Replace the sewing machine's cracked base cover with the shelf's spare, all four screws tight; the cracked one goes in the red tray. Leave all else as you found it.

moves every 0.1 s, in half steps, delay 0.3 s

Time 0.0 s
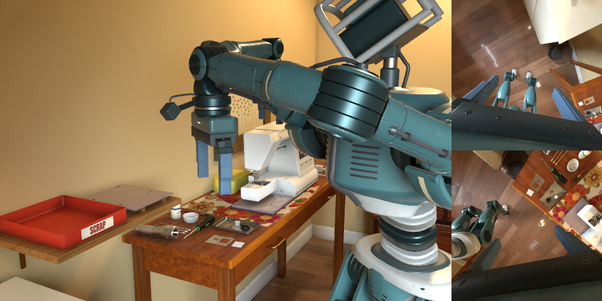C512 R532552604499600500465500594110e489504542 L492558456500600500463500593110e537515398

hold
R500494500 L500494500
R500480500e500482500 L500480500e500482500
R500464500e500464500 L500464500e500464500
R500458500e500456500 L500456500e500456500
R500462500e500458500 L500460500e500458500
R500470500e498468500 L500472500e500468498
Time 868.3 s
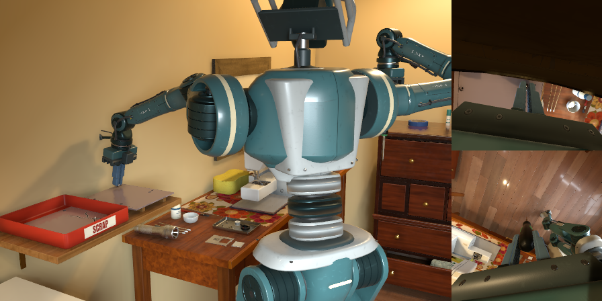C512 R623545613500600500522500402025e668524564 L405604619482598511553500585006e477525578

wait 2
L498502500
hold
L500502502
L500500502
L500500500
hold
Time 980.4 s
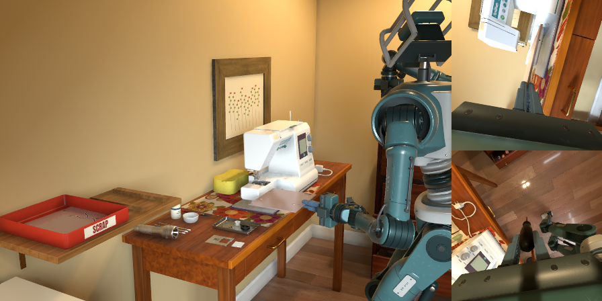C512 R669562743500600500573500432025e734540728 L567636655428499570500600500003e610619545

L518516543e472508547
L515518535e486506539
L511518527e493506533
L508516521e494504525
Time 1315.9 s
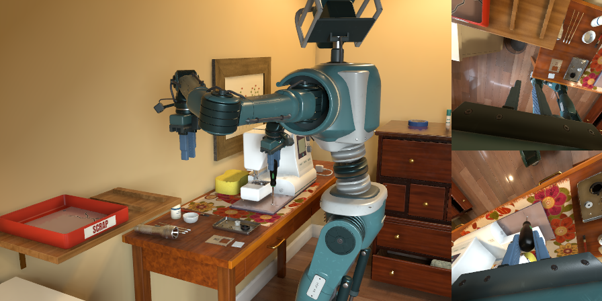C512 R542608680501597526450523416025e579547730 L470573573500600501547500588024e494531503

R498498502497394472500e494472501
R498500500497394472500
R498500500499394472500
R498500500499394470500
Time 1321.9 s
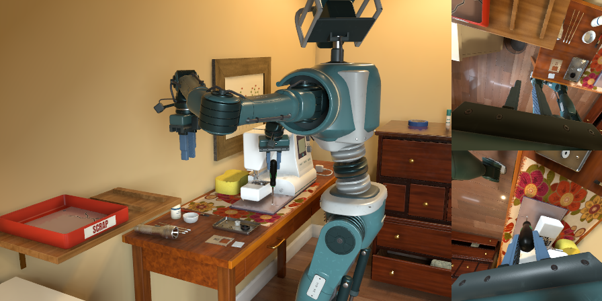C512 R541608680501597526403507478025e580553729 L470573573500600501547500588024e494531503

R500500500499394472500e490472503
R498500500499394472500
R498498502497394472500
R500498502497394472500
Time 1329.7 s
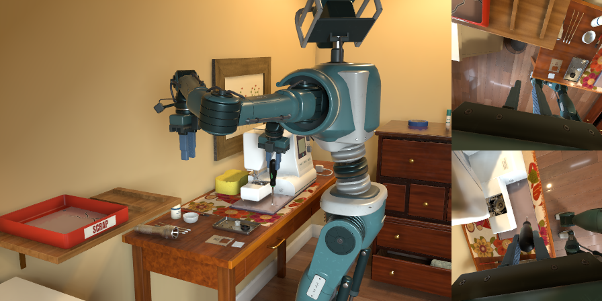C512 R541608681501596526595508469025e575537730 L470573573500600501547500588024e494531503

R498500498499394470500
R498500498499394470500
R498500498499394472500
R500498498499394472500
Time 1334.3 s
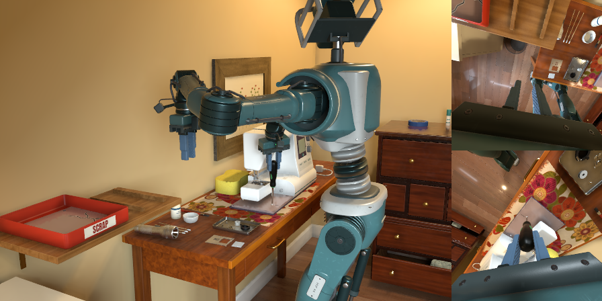C512 R541609680500597526402505482025e581555729 L470573573500600501547500588024e494531503

R502496500499462488500e494482505
R502498500500418476500
R502498500499398472500
R502500502499394472500
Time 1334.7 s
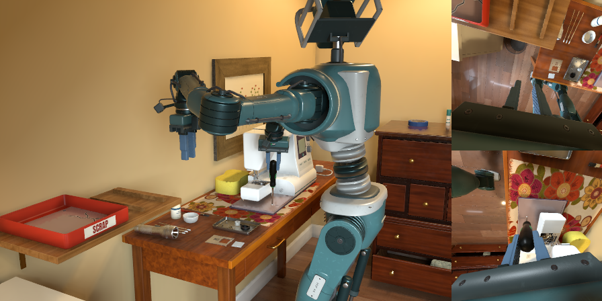C512 R541608680500597526401497514025e581555729 L470573573500600501547500588024e494531503

R502500502499394472500
R500498502499394470500e492472505
R500498500499394470500
R500500500497396470500
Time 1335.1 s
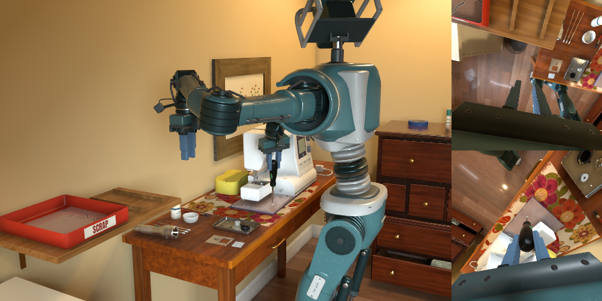C512 R541608680500597526420516442025e580550730 L470573573500600501547500588024e494531503

R500500502497394472500
R500498502497394472500e494472503
R500498502499394472500
R498498500499394472500
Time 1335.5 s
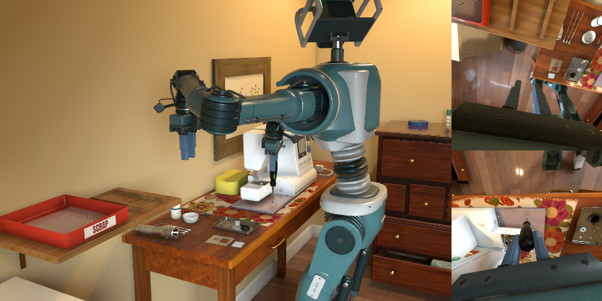C512 R541608680501597526479526406025e578546730 L470573573500600501547500588024e494531503

R498500500499394470500
R498500502499394470500
R498500502497394472500e494474499
R498498500497394472500
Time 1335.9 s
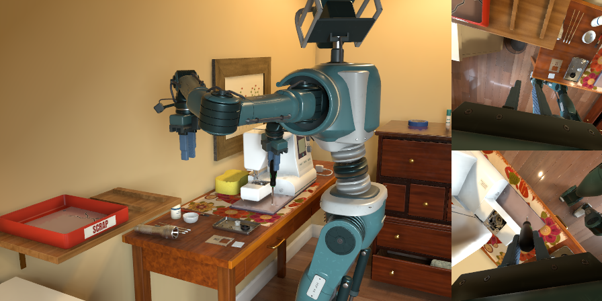C512 R541608680501597526566519427025e576540730 L470573573500600501547500588024e494531503

R498498498499394472500
R498500498499394470500
R498500500499394470500
R498500500499394472500
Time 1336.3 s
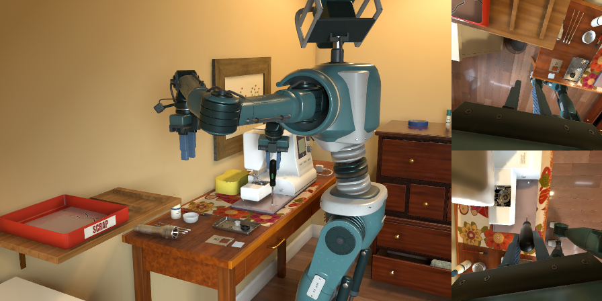C512 R541608681500597526600500498025e575535730 L470573573500600501547500588024e494531503

R500500498499394472500
R500500498499394470500
R498500498499394470500
R500500498499394470500
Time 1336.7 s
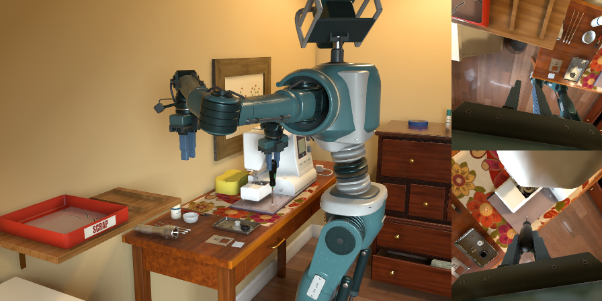C512 R541608680500597526569481570025e573531729 L470573573500600501547500588024e494531503

R500498498497394472500
R500500498497394472500
R500500498499394472500
R500500498499402472500
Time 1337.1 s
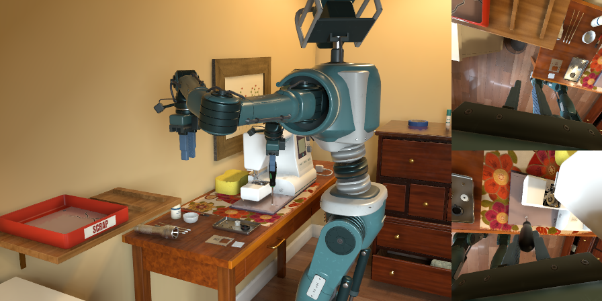C512 R541608680501597526493474596025e571528728 L470573573500600501547500588024e494531503

R500504500500438482500
R502506502
R502504502
R500504502
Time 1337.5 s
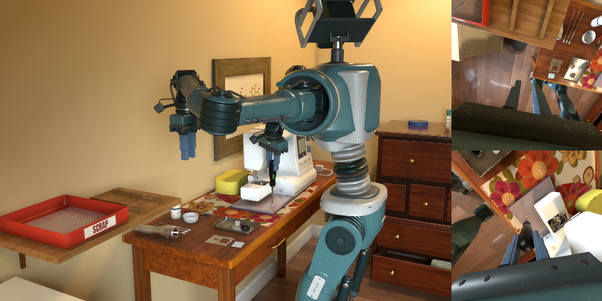C512 R540608680501597526426483565025e569524727 L470573573500600501547500588024e494531503

R500504502
hold
R500504502500508502500
R500504502499544512500
R500504502500584524500e506514503
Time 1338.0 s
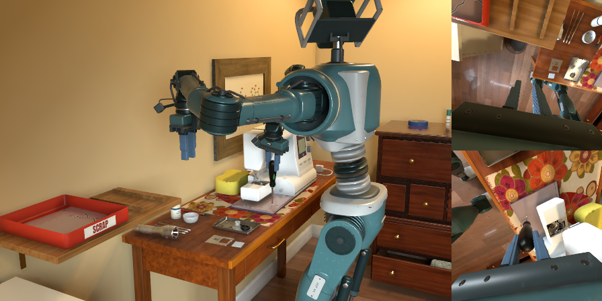C512 R541609680501596526423484562025e569525727 L470573573500600501547500588024e494531503

R502504502501604530500
R500504502501608530500
R500504504501608530500
R500504504499610530500
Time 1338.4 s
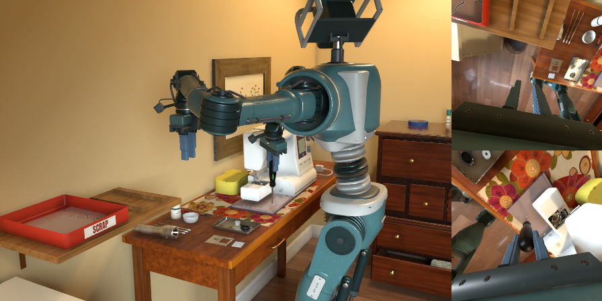C512 R541609680501596526467475591025e570527727 L470573573500600501547500588024e494531503

R502504504499610530500
R502504502501608530500e511522505
R502504502501608528500
R502504502499608528500
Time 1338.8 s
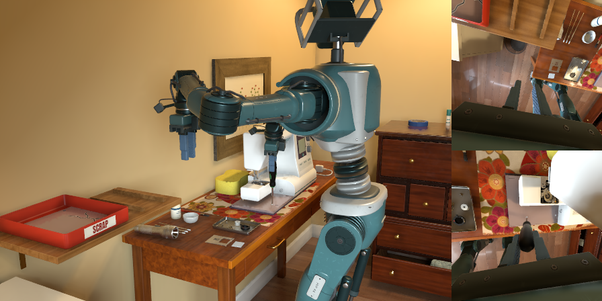C512 R541609680500596526547477585025e573532729 L470573573500600501547500588024e494531503

R502504504499608530500
R502504502501608530500e512522505
R502504502501610530500
R502504500501610530500
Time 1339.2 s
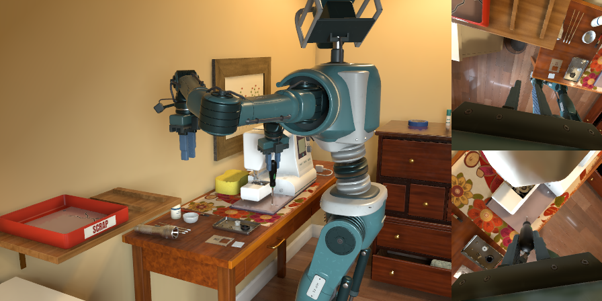C512 R541608680501596526597493525025e575537730 L470573573500600501547500588024e494531503

R502504500501608530500e510522503
R502504500501608530500
R502504500499610530500
R502504500499608530500
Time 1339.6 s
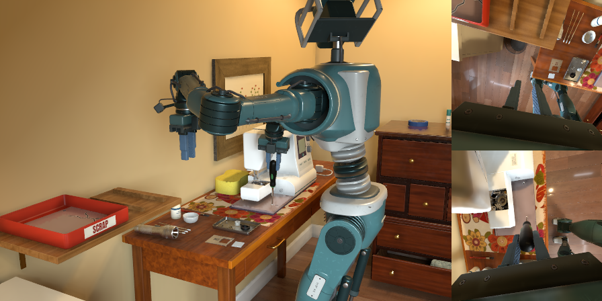C512 R541609680501596527584514448025e577542730 L470573573500600501547500588024e494531503

R502504500501608530500e508520499
R500506500501608528500
R500506500501608528500
R500504500501608530500
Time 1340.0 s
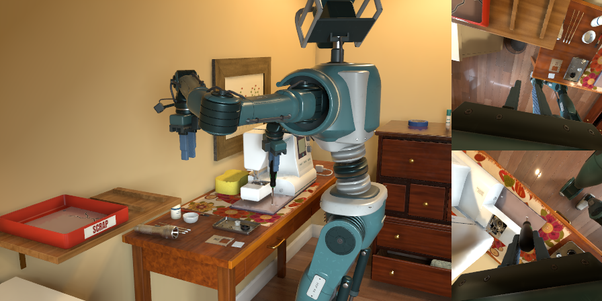C512 R542609680500596527517526405025e578546730 L470573573500600501547500588024e494531503

R500504500501610530500
R500504500499610530500
R500504500501608530500e508516499
R500504500501608528500e502502502
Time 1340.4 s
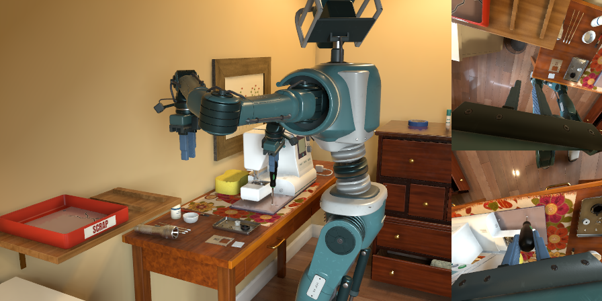C512 R541609680501596527438521424025e580552729 L470573573500600501547500588024e494531503

R498504502501608528500e502504500
R500504502500602526500
R500500502500564518500
R502496502500516504500
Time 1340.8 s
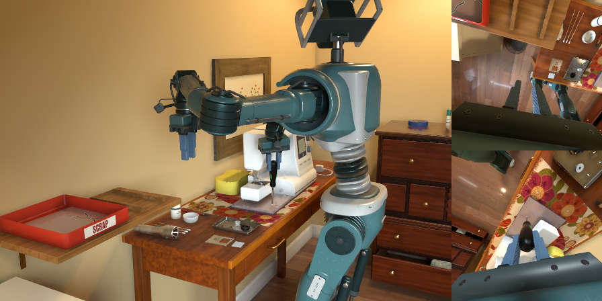C512 R541609680501596526400503492025e580554729 L470573573500600501547500588024e494531503

R500496500499462488500
R500498500500418476500
R502500500499398472500e493474507
R502500502497394472500
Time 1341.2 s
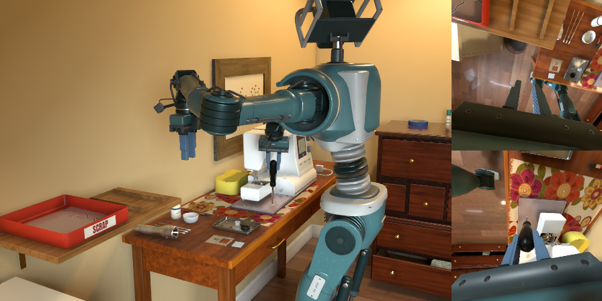C512 R541608680501597526400499507025e581555729 L470573573500600501547500588024e494531503

R502498502497394472500
R502498500499394472500
R500500500499394472500e490472503
R500500502499394470500
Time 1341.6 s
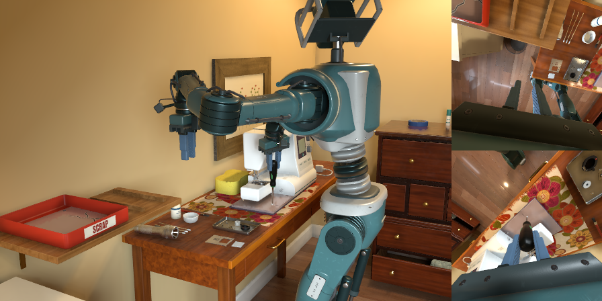C512 R541608680501597526426518435025e580550730 L470573573500600501547500588024e494531503

R500498502499394470500
R500498502497394472500
R498498502497394472500
R500500502499394472500e492474501
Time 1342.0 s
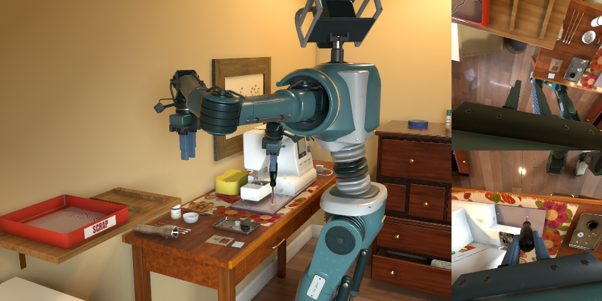C512 R542608680501596526500526404025e578545730 L470573573500600501547500588024e494531503

R498500500499394472500
R498498500499394470500
R498498500499394470500
R498500500497394472500
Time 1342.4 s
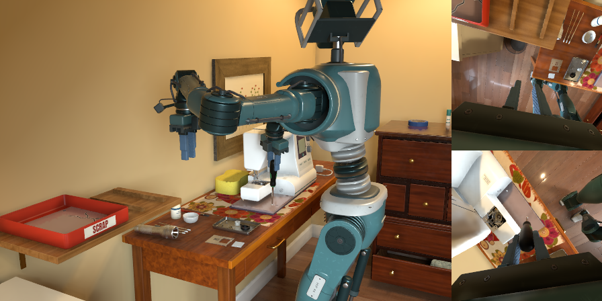C512 R541608681500597526566519428025e577541730 L470573573500600500547500588024e494531503

R498500500497394472500
R498500500499394470500
R498500498499394470500
R498498498499394472500
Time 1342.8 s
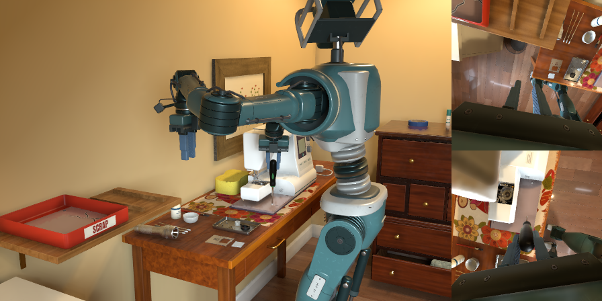C512 R541608681500597526600497508025e575536730 L470573573500600501547500588024e494531503

R500500498499394472500
R500500498499394472500
R498500498499394470500
R498498498499394470500
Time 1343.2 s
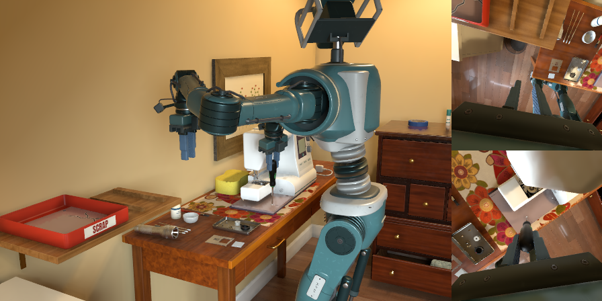C512 R541608680501597526569481570025e574533729 L470573573500600501547500588024e494531503

R500500498499394470500e487476493
R500500498497394472500
R500500498499394472500
R502500498499402472500
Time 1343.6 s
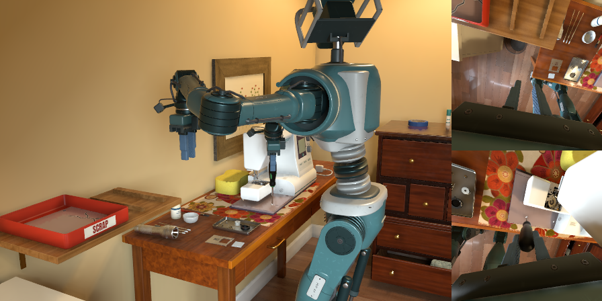C512 R540608680501597526483474595025e571528728 L470573573500600501547500588024e494531503

R502504500500438482500
R500506502499478494500
R500504502
R500504502
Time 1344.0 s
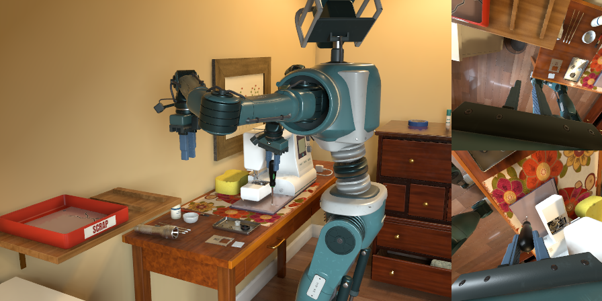C512 R541609680501596526424484563025e569524727 L470573573500600501547500588024e494531503

hold
hold
R500504502501546512500
R500504502500590526500
R500504502501606530500e511522507
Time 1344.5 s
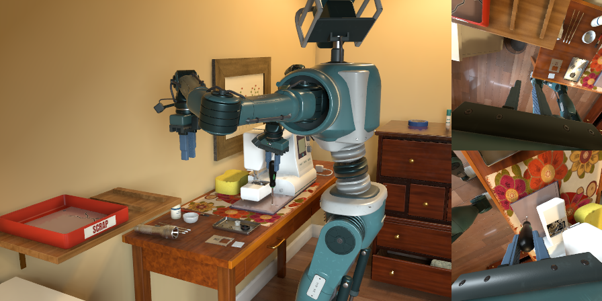C512 R541609680501597526423484562025e569524727 L470573573500600501547500588024e494531503

R500504502501608530500
R500504504501608530500
R500504504499608530500
R500504504499608530500e513520507
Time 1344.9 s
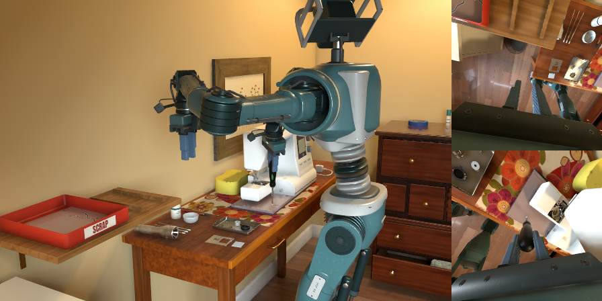C512 R541609680501596527487474596025e571529728 L470573573500600501547500588024e494531503

R502504502501608530500
R502504502501610530500
R502504504499610530500
R502504504499608530500
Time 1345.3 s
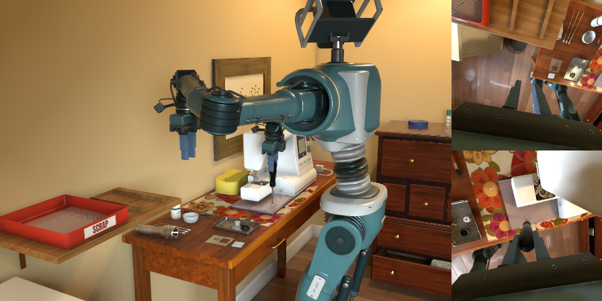C512 R541609680501596526555478580025e572532729 L470573573500600501547500588024e494531503

R502504502501608530500e508520501
R502504500501610528500
R502504502501610528500
R502504502501608530500
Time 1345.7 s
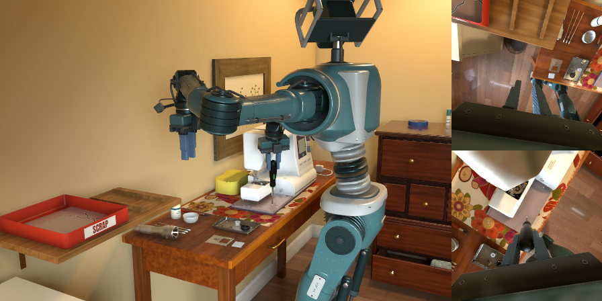C512 R541609680500596526599496515025e575537730 L470573573500600501547500588024e494531503

R504504500501608530500
R502506500501608530500
R502506500501608530500e510520501
R502504500499610530500
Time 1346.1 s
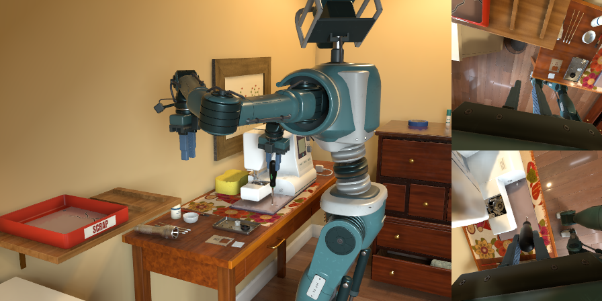C512 R541609680501596526578516440025e577542730 L470573573500600501547500588024e494531503

R500504500499610530500
R500506500501608528500
R500506500501608528500
R500506500501610530500e510526497
